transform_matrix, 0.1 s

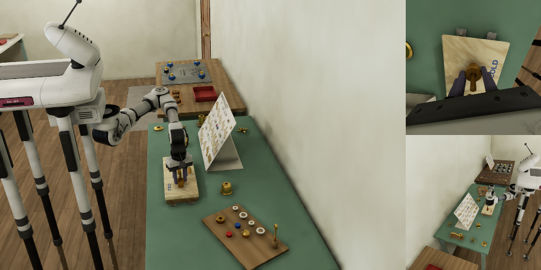R 536 -91 80, 0 0 -100, -95 -32 0, 35. Base. Camera 474 -1448 1027, 11 88 -47, 99 -14 -3
matrix: 0.318 -0.948 0.000 0.536 -0.948 -0.318 0.003 -0.091 -0.002 -0.001 -1.000 0.080; gripper: 0.035
base: 0.000 0.000 0.000

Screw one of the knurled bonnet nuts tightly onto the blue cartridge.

matrix: 0.462 -0.887 0.000 0.536 -0.887 -0.462 0.003 -0.091 -0.002 -0.001 -1.000 0.080; gripper: 0.046
